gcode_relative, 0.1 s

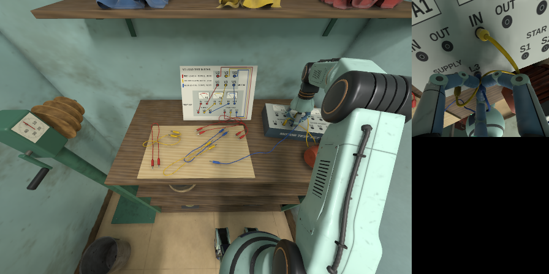R 527 -250 1000, -16 -12 -98, -84 -51 20, 7, tips 0 -11 129, 9 5 131, -10 7 132. Base. Camera 45 211 1521, 60 -1 -80, -1 -100 0

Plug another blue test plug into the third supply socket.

G91 G1 X1.6 Y0.1 Z6.3 A-0.1 B-0.3 C0.0 S0.0
